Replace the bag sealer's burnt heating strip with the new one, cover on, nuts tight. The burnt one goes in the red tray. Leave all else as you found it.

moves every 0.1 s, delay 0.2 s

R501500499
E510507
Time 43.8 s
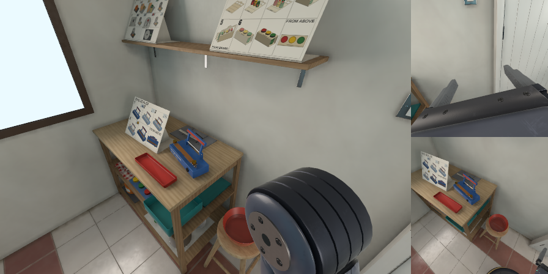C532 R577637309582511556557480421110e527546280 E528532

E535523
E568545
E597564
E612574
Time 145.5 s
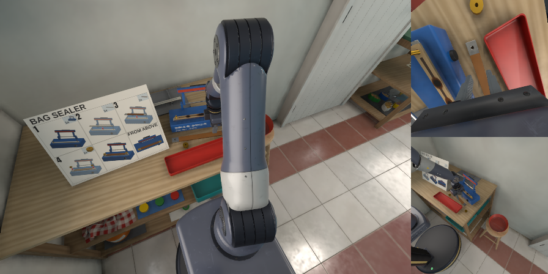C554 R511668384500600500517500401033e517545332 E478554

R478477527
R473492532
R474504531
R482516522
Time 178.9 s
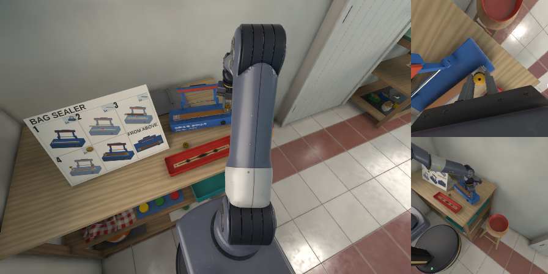C554 R528657406500600500598500478025e526549337 E478554

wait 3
R500500499
R500501499
R500502499
R500503500
R500504500
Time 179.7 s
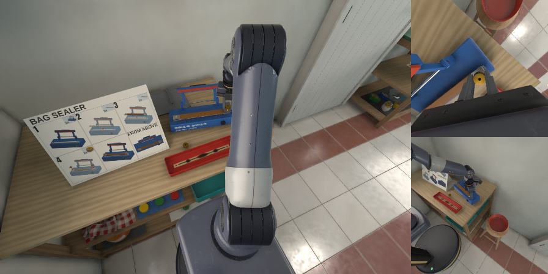C554 R528658406500600500598500478025e526549338 E478554

R500504499
R500504499
R501504499
hold
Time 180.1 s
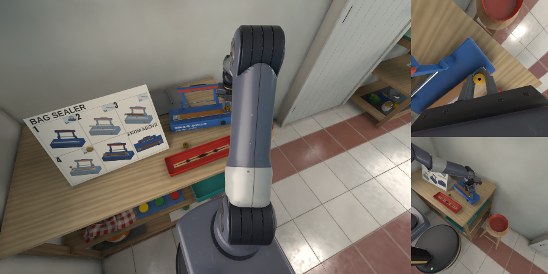C554 R528660406500600500598500478025e526550339 E478554

hold
R500501499501522500500
R501501499501543500500
R501501499500550501500
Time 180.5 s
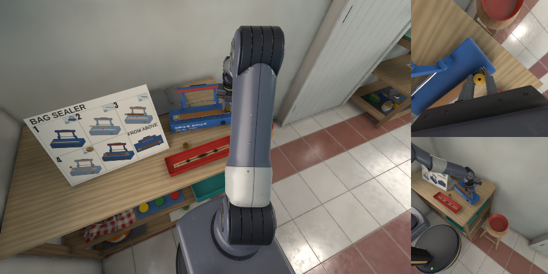C554 R528661406500600500598500478025e526550339 E478554

R501501499500552501500
R501501499500552501500
R501501499500553500500
R501501498500553500500
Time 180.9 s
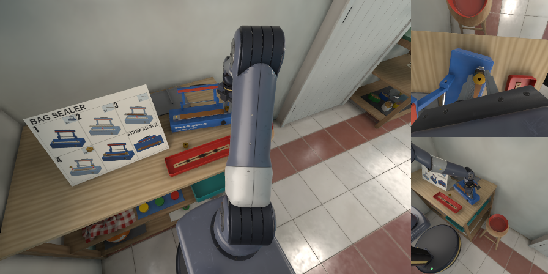C554 R528661406500600500552500415025e526550339 E478554

R501501498501552501500
R501501498501553500500
R500501498500552500500
R500501498500552501500
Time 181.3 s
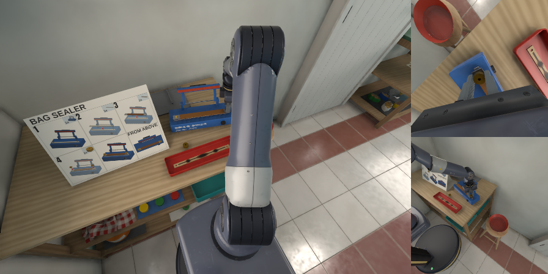C554 R528661406500600500486500401025e526550339 E478554

R500501498500552501500
R500501498500553500500
R500501498500552500500
R500501498500553501500
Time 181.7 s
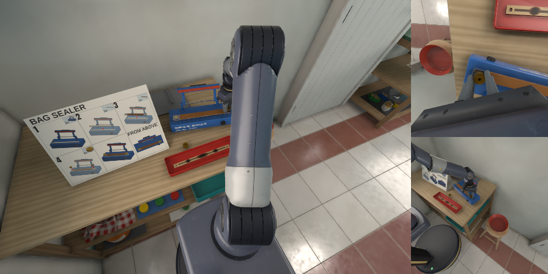C554 R528661406500600500420500440025e526550339 E478554

R500501498500552501500
R500501498500552501500
R499501498500552501500
R499500498500553501500
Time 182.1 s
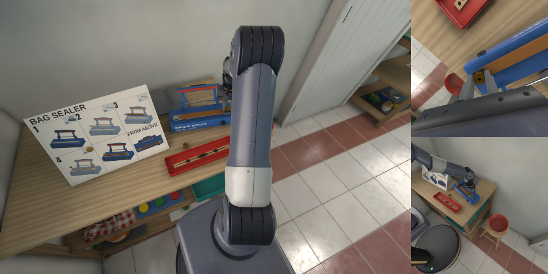C554 R528661406500600500401500514025e526550339 E478554

R499500498500552501500
R499500499501552501500
R499499499501553501500
R499499499501553501500
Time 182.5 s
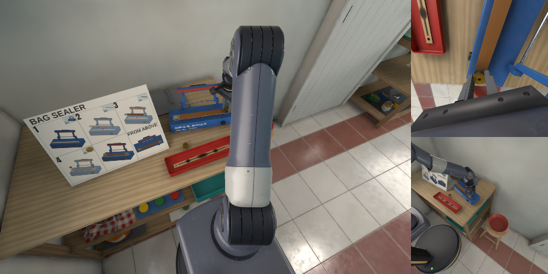C554 R527661406501600500439501580025e526550339 E478554

R499498499501553501500
R499498499501553501500
R500498499501552501500
R500497500501551501500
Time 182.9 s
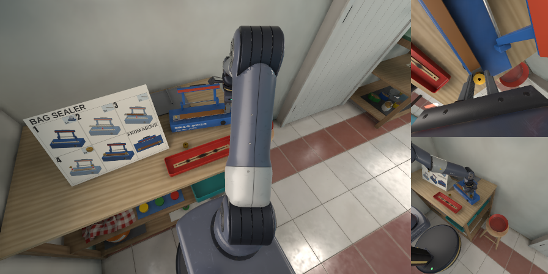C554 R527661406500600500514500599025e526550339 E478554

R500497500501552500500
R500496500501552500500
R500496500501549501500
R500496500501530500500
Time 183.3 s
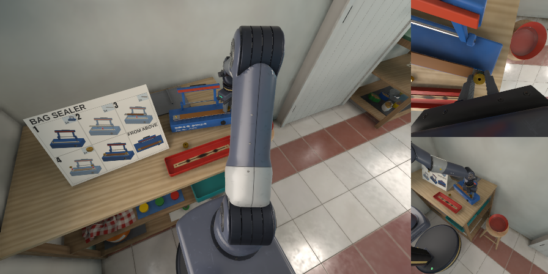C554 R528661406500600499579500561025e526550339 E478554

hold
hold
hold
R500496500500500500514
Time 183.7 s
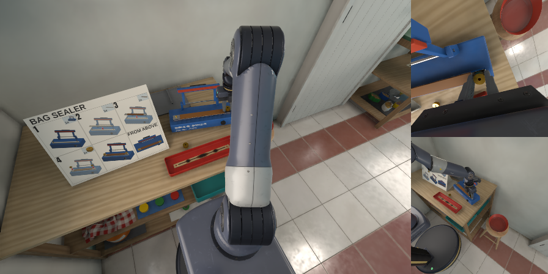C554 R528661406500600500598500518025e526550339 E478554

R500496500500500500510
R500496500501500500500
hold
hold
hold
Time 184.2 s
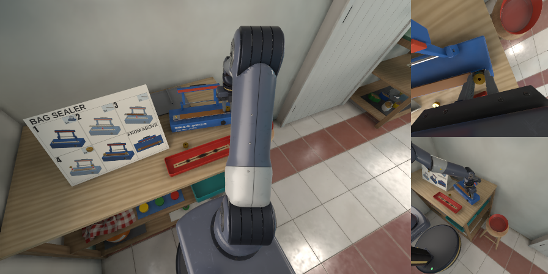C554 R528661406500600499598500518025e526551339 E478554

hold
hold
R500500498500488500500
R500500498500466500500
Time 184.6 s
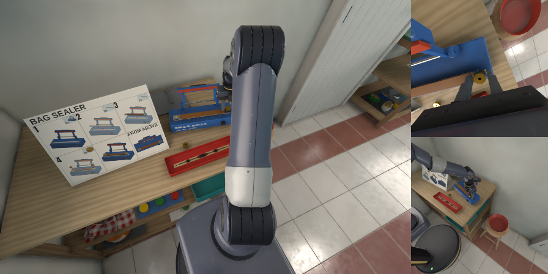C554 R527660406500600500598500518035e526550338 E478554

R500500499500450500500
R501500499500446500500
R501499499500445500500
R500499499500446499500
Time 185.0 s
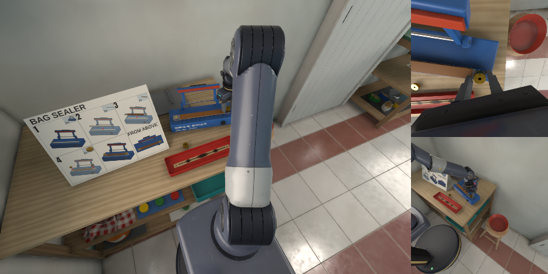C554 R527660406500600500575500566035e526550338 E478554

R500499500500446499500
R500500499500446500500
R501500499500445500500
R501500499500446500500
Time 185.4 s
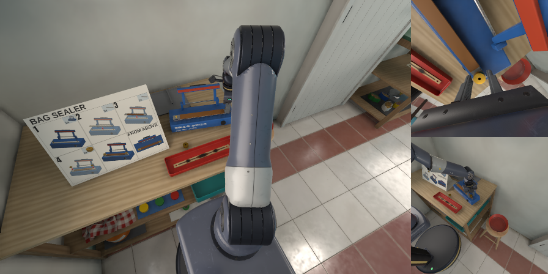C554 R527660406500600500502500600035e526550338 E478554

R500499499500447499500
R500499499500447499500
R500499499499446500500
R500500499499446500500
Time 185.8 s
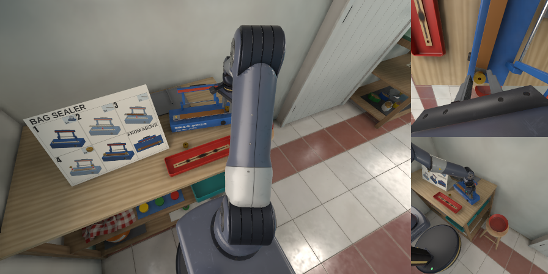C554 R527660406500600500428500570035e526550338 E478554

R500500500500446500500
R500500499500446500500
R501500499500446499500
R501500499500446499500
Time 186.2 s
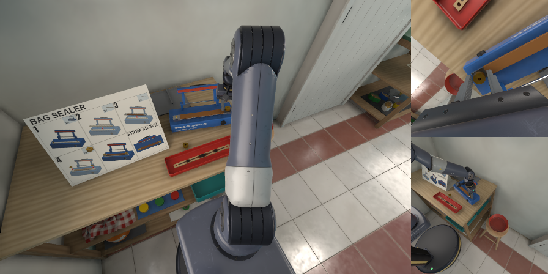C554 R527660406500600500400500495035e526550339 E478554

R500499499500446500500
R500499499500446500500
R500500499500446500500
R500500499500446500500
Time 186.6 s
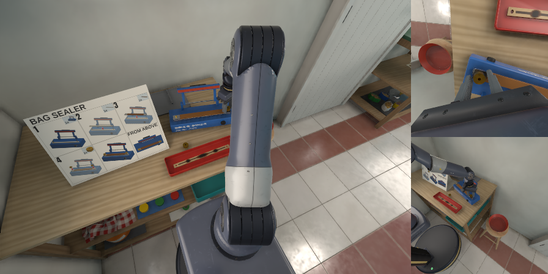C554 R528661406500600500436500423035e526550339 E478554

R500499499500446499500
R501499499500447499500
R500500500500447500500
R500500500500445500500
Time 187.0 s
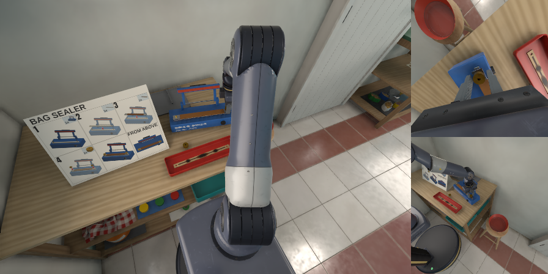C554 R527661406500600500512500401035e526550339 E478554

R500500499500446500500
R501499499500445500500
R501499499500459500500
R500499499500480500500
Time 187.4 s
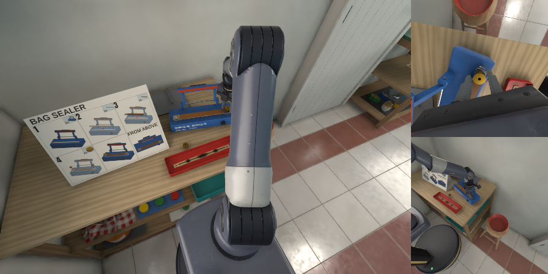C554 R527661406500600500581500442035e526550339 E478554

hold
hold
hold
R501500499500500500465
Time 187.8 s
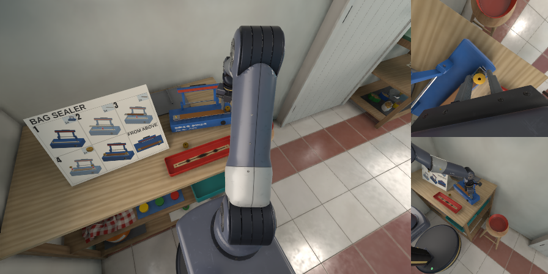C554 R527661406500600500594500467035e526550339 E478554

hold
hold
hold
hold
hold
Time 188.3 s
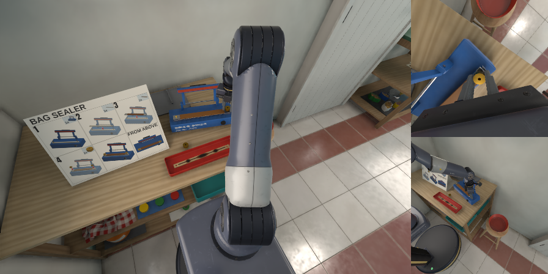C554 R528661406500600500594500467026e526550339 E478554

R500499499501513500500
R500499499501535500500
R500499499500549500500
R501499499500553500500
R501499499500554501500
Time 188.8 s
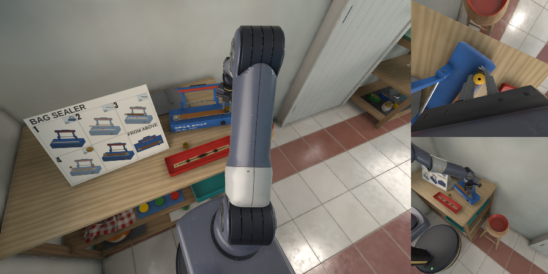C554 R527661406500600500578500437025e526550339 E478554

R501499499500554501500
R501499499500554500500
R501499499500555500500
R501499499501555500500
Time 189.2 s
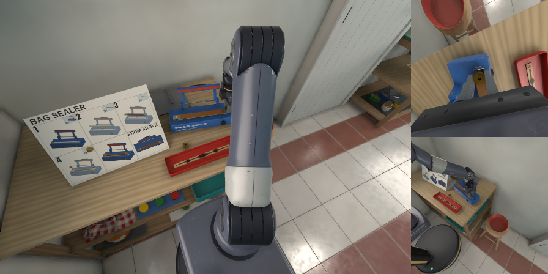C554 R528661406500600500518500402025e526550339 E478554

R501499499501554500500
R501499498501554500500
R501499498500555500500
R501499498500554500500
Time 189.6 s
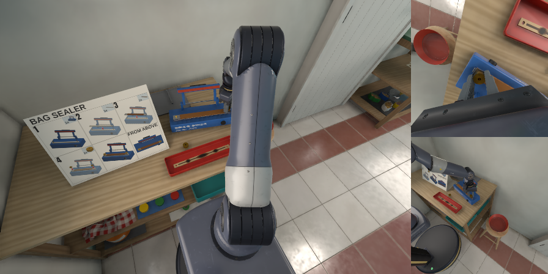C554 R528661406500600500440500420025e526551339 E478554

R501499498500554500500
R500499498500555501500
R500499498500554501500
R500499498500554500500
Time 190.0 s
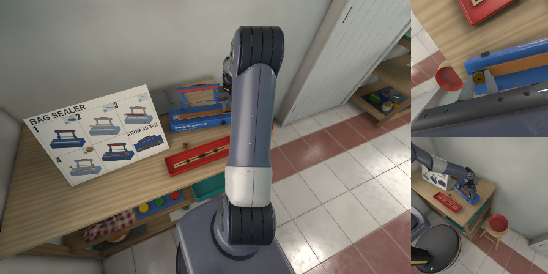C554 R528661406500600500400500490025e526551339 E478554

R500499498500554500500
R500499498501555501500
R500499498501553501500
R500499498500554501500
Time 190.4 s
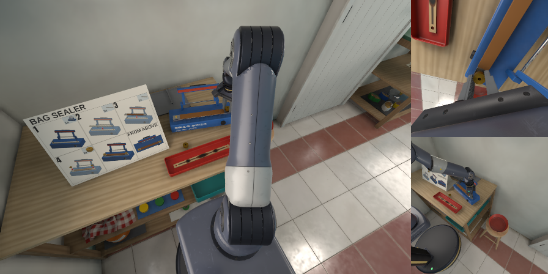C554 R528661406500600500426501567025e526551339 E478554

R500499498500555501500
R500499499501554501500
R500499499501554500500
R500499499500554500500
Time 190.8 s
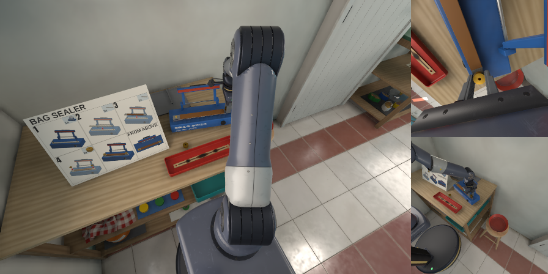C554 R528661406500600500498500600025e526551339 E478554

R500499499501554500500
R500499499501554500500
R500499499501554500500
R500499499501542500500
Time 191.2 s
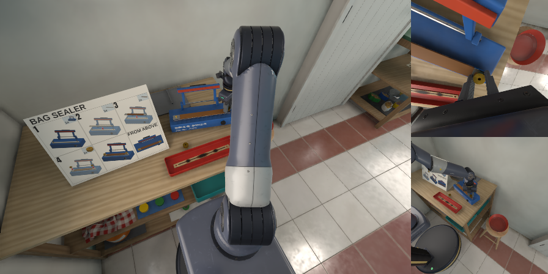C554 R528661406500600500572500570025e526551339 E478554

R500499499501521500500
hold
hold
R500499499500500500500
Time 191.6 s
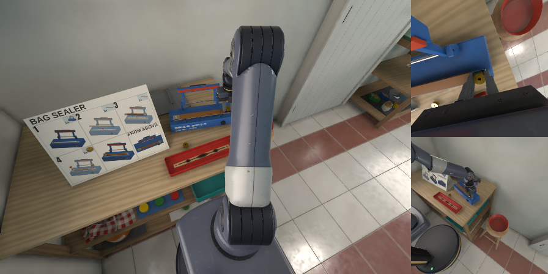C554 R528661406500600500598500518025e526550339 E478554

hold
R500499499500500500515
R500499499500500500510
hold
hold
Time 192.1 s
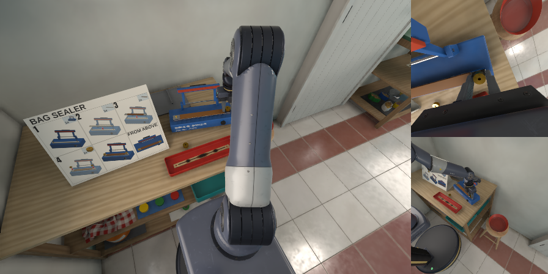C554 R528661406500600500598500518034e526550339 E478554

R500499500500488500500
R500499500500466500500
R501500499500451500500
R501500499500446500500
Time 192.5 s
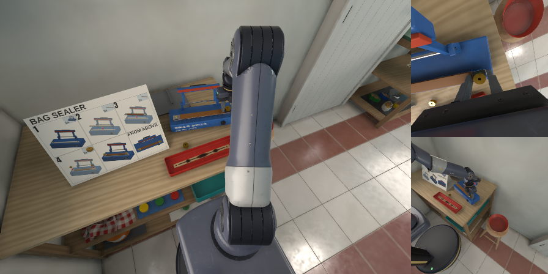C554 R527661406500600500595500532035e526550339 E478554

R500499499500445500500
R500499499500445500500
R500499499500446500500
R500500499500447500500
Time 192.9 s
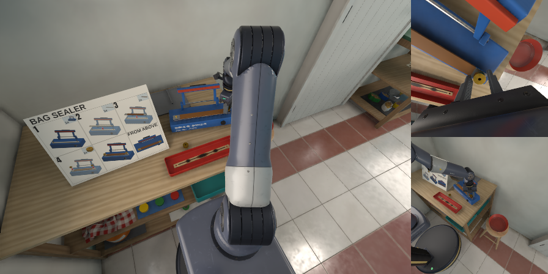C554 R527661406500600500542500591035e526550339 E478554

R500500499500446499500
R500499499500445499500
R500499500500446500500
R501499500500445500500
